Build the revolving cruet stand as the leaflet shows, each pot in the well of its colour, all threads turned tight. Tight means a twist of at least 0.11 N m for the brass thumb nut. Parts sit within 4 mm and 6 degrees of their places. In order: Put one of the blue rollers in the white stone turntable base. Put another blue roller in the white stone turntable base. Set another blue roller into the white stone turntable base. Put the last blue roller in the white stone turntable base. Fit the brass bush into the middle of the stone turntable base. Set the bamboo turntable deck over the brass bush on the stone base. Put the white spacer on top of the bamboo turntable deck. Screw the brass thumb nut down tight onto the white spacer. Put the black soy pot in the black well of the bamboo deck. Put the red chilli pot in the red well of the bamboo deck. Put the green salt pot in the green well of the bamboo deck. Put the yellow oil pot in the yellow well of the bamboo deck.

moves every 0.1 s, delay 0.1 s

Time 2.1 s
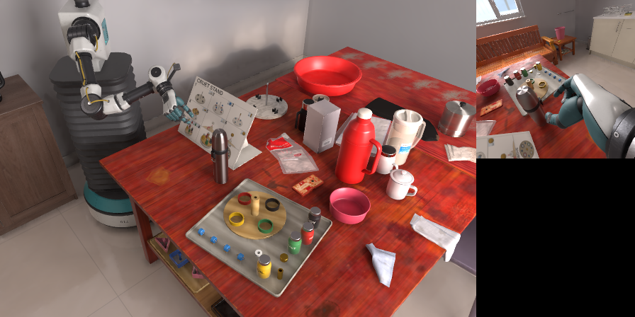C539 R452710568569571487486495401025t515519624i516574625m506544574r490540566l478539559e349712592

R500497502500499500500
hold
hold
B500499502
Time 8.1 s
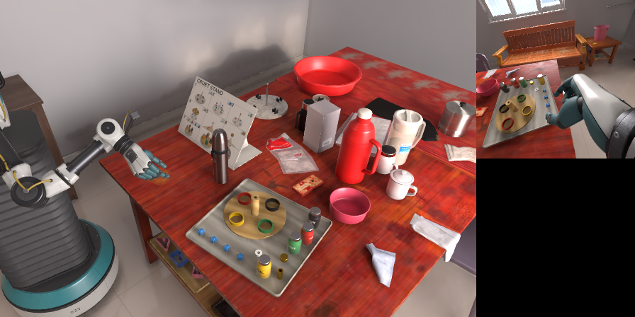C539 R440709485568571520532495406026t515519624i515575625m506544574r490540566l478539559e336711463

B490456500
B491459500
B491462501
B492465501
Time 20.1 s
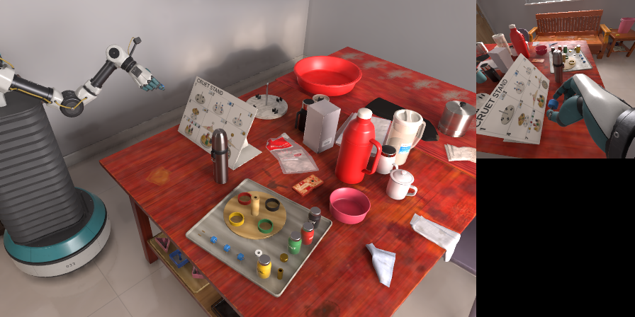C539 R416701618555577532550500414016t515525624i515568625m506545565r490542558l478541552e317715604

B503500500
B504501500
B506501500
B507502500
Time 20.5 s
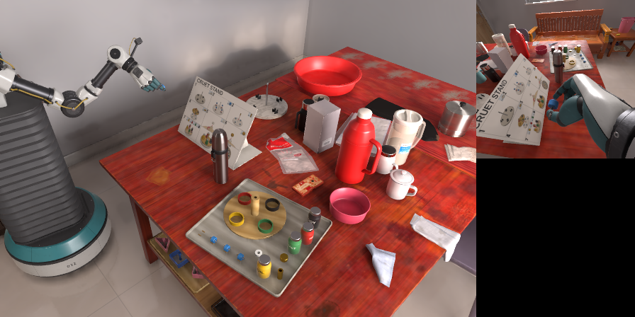C539 R417702618555577533550500414016t515525624i515568625m506545565r490542558l478541552e318715604

B509502500
B509502500
B510502500
B510502500
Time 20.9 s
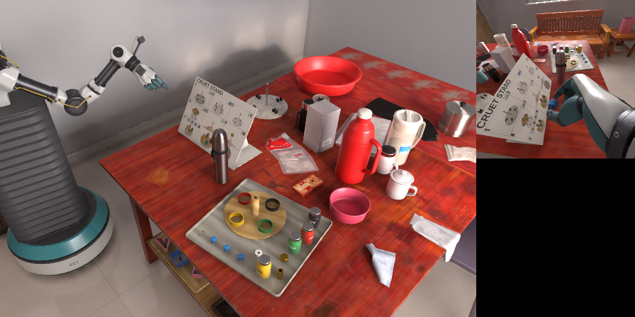C539 R420701621555577533550500414016t515525624i515568625m506545565r490542558l478541552e320715607

B511502500
R498498501t501508499i501494499 B510502500
B510503500
B510503500
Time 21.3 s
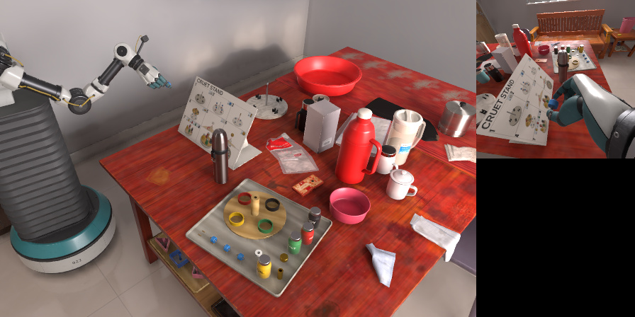C539 R423701624555577533550500414016t515525625i515568625m506545565r490542558l478541552e323715610

B510502500
B509502500
B507502500
B506502500
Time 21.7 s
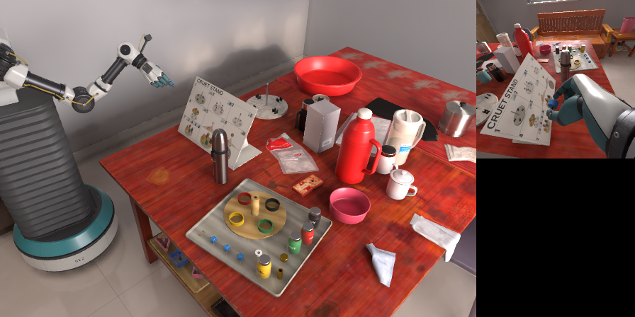C539 R426702627555577533551500414016t515526625i515569626m506545565r490542558l478541552e326715613

B505502499
B504501500
B499500500
B492497500
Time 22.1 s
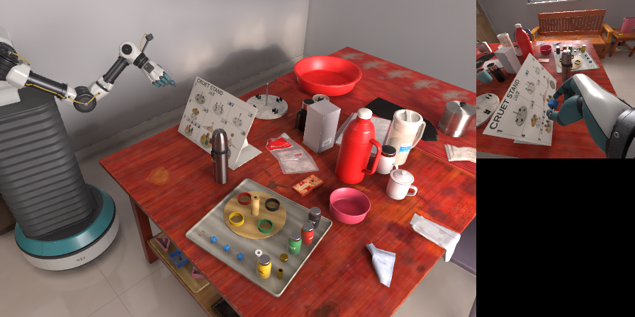C539 R427701628555577533550500414016t515526625i515569626m506545565r490542558l478541552e328715614

B488495500
hold
hold
hold
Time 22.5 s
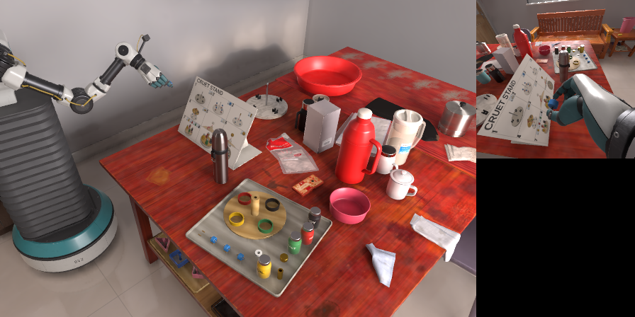C539 R424701624556576533550500414016t515526625i515569626m506545565r490542558l478541552e325716611

hold
hold
hold
hold
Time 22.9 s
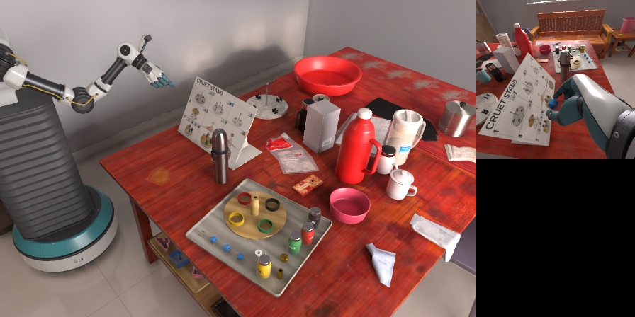C539 R425702626555577532550500414016t515526625i515569626m506545565r490542558l478541552e326715612

hold
hold
hold
hold
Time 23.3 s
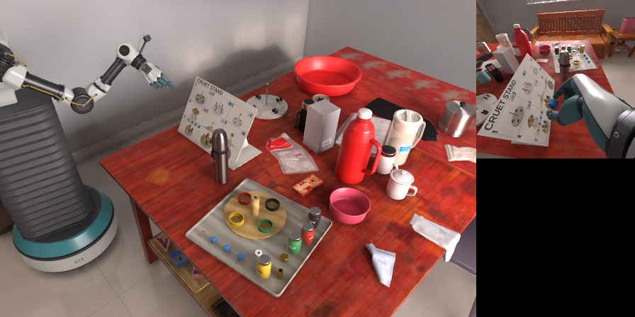C539 R425701625555577533550500414016t515526625i515569626m506545565r490542558l478541552e326715612

hold
hold
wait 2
B503498500
B511495500
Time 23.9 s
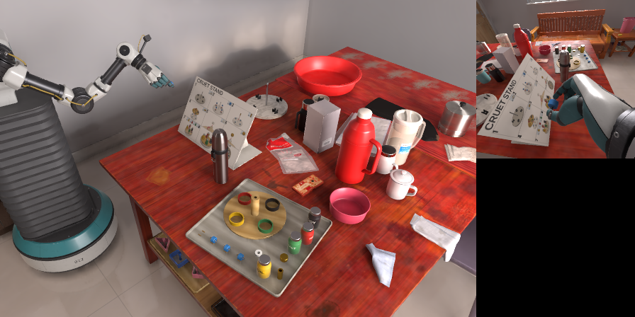C539 R425701625555577533550500414016t515526625i515569626m506545565r490542558l478541552e326715612

B522489500
B531485500
B538481500
B540480500
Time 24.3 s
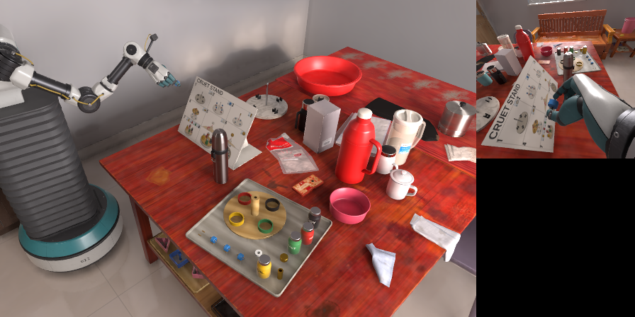C539 R435701626556577533550500414016t515526625i515569626m506545565r490542558l478541552e334715612

B540480500
B534483500
B527487500
B517492500
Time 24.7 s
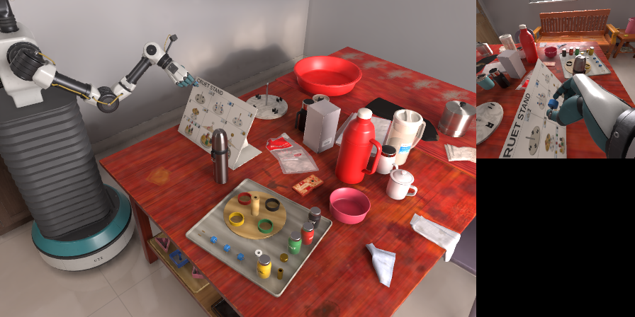C539 R454702627555577532550500414016t515526625i515569626m506545565r490542558l478541552e352715614

hold
B503501500
B506503500
B513504500
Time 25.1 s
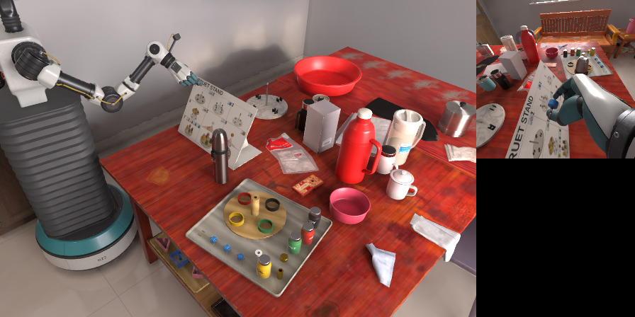C539 R455700628556576533550500414016t515526625i515569626m506545565r490542558l478541552e357716615

B518506500
B523508500
B527510499
B532512499
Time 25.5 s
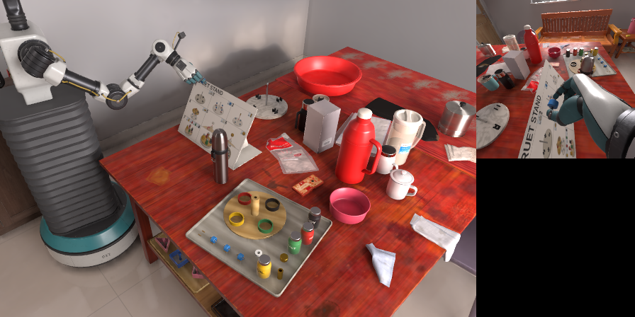C539 R462702634555577533550500414016t515526625i515569626m506545565r490542558l478541552e361715620

B535513499
B538514500
B541515500
B545517499
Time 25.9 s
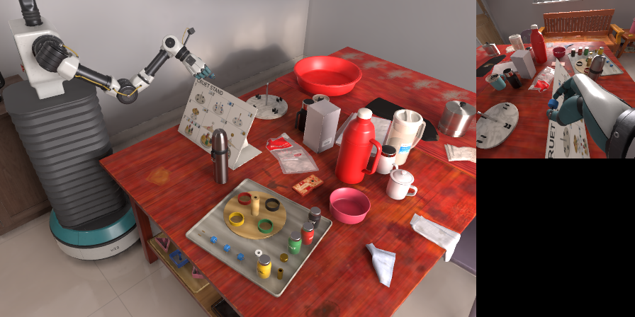C539 R471701647555577533550500414016t515526625i515569626m506545565r490542558l478541552e371715632

B546517499
B549518499
B549518500
B551519499
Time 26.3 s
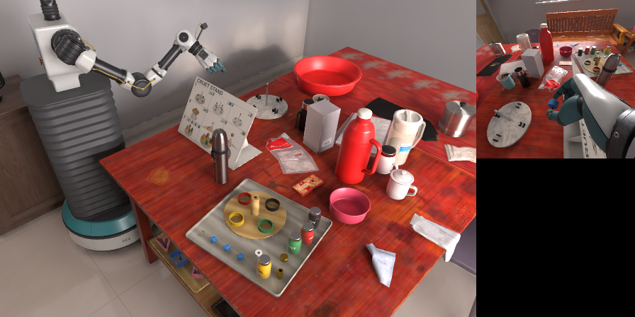C539 R484701662555577532550500413016t515526625i515569626m506545565r490542558l478541552e383715647

B552519499
B551518499
B551518499
B549518499
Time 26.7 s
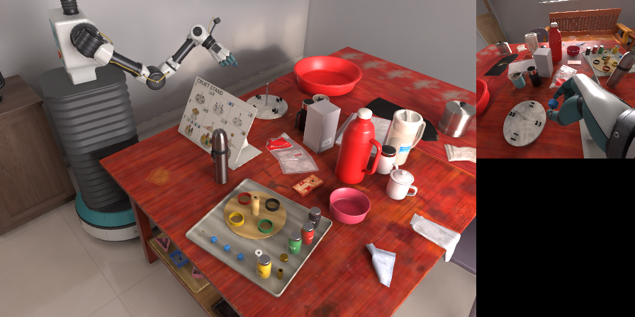C539 R499701680555577532550500413016t515526625i515569626m506545565r490542558l478541552e398715665

B548518499
B546517500
B542516500
B540515499
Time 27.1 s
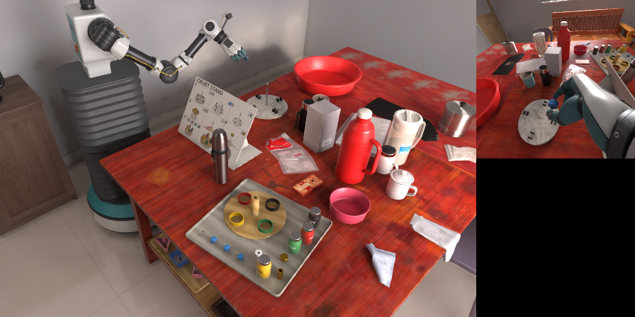C539 R512701696556577532550500413016t515526625i515569626m506545565r490542558l478541552e411715681

B537514499
B533512500
B529510500
B525509499
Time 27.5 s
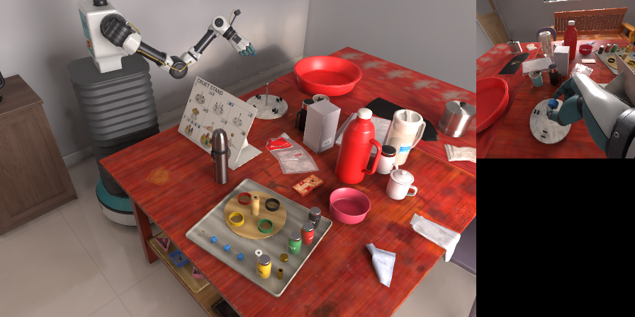C539 R521702707556577532550500413016t515526625i515569626m506545565r490542558l478541552e421715694

B520507499
B515506500
B510504500
B505502500
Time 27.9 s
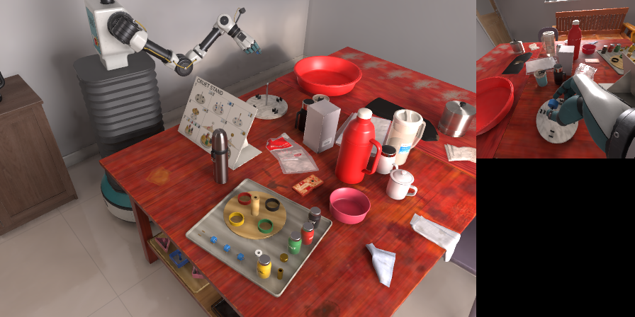C539 R527701714556577532549500413016t515526625i515569626m506545565r490542558l478541552e427715701

hold
hold
hold
hold
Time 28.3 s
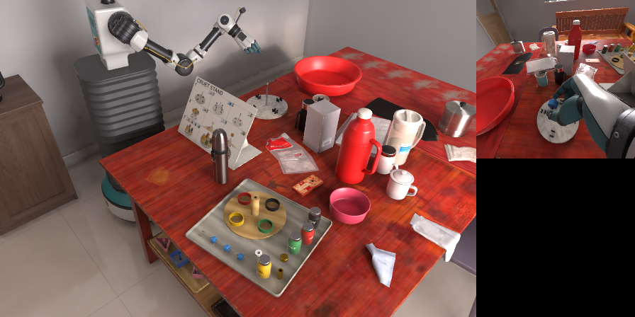C539 R527701714556577532549500413016t515526625i515569626m506545565r490542558l478541552e428716702

hold
hold
hold
hold
